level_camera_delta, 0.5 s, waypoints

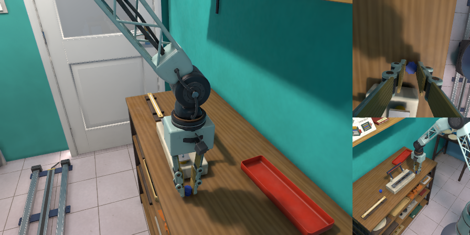R 24 580 545, -1 100 0, -97 -1 -26, 27. Camera 613, -1 52 85, 100 2 0

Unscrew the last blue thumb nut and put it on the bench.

R500502500500500500515
